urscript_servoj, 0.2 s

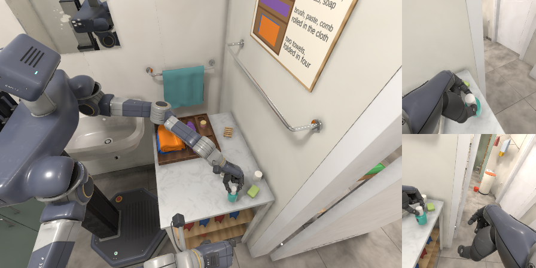R joints 94 80 -76 97 92 -56 20, 488 -421 191, 22 38 -90, 96 -25 13, 34, tips 15 13 125, 15 80 125, 6 43 74, -10 40 66, -21 39 60. L joints -16 78 -74 44 50 -53 68, 618 -226 98, -4 -42 -91, -100 8 0, 10, tips 15 -29 124, 15 -62 125, 7 -45 63, -10 -43 56, -22 -42 50. Torso joints 510. Base. Camera 404 -550 850, 15 66 -74, 97 -23 -1
servoj([1.6471, 1.4041, -1.3198, 1.6919, 1.6092, -0.9708, 0.3466]) # right
rq_move(165) # right
set_thumb([0.015, 0.013, 0.125]) # right
set_index([0.015, 0.080, 0.125]) # right
set_middle([0.006, 0.043, 0.074]) # right
set_ring([-0.010, 0.040, 0.066]) # right
set_little([-0.021, 0.039, 0.060]) # right
servoj([-0.2754, 1.3594, -1.2854, 0.7684, 0.8659, -0.9234, 1.1845]) # left
rq_move(229) # left
set_thumb([0.015, -0.029, 0.124]) # left
set_index([0.015, -0.062, 0.125]) # left
set_middle([0.007, -0.045, 0.063]) # left
set_ring([-0.010, -0.043, 0.056]) # left
set_little([-0.022, -0.042, 0.050]) # left
set_torso([0.510])
set_base([0.000, 0.000, 0.0000])

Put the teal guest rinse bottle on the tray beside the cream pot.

rq_move(166) # right
set_middle([0.006, 0.043, 0.075]) # right
servoj([-0.2651, 1.3980, -1.2579, 0.7912, 0.8827, -0.9768, 1.1679]) # left
rq_move(255) # left
set_thumb([0.016, -0.041, 0.120]) # left
set_index([0.017, -0.049, 0.121]) # left
set_little([-0.021, -0.041, 0.051]) # left
set_base([0.000, 0.000, 0.0003])
